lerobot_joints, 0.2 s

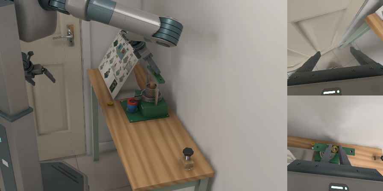R joints 65 73 -100 136 26 -84 -69, 468 -443 264, 45 -33 -83, -59 -81 0, 28. L joints -31 28 -23 114 -18 -48 -101, 317 284 -12, 58 6 -81, 47 -84 27, 128. Torso joints 930. Base. Camera -865 -1281 1059, 71 48 -52, 59 -81 5
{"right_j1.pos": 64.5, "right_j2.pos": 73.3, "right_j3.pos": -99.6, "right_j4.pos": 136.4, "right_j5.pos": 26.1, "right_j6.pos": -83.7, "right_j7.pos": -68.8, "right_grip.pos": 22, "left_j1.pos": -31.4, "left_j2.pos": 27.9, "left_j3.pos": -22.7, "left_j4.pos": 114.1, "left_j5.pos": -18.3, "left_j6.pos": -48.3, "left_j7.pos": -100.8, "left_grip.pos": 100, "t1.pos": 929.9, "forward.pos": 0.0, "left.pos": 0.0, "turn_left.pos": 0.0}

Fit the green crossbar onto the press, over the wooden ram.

{"right_j1.pos": 62.5, "right_j2.pos": 66.1, "right_j3.pos": -99.4, "right_j4.pos": 138.4, "right_j5.pos": 24.9, "right_j6.pos": -91.3, "right_j7.pos": -63.4, "right_grip.pos": 15, "left_j1.pos": -31.5, "left_j2.pos": 27.9, "left_j3.pos": -22.7, "left_j4.pos": 114.1, "left_j5.pos": -18.4, "left_j6.pos": -48.3, "left_j7.pos": -100.8, "left_grip.pos": 100, "t1.pos": 929.9, "forward.pos": 0.0, "left.pos": 0.1, "turn_left.pos": 0.0}
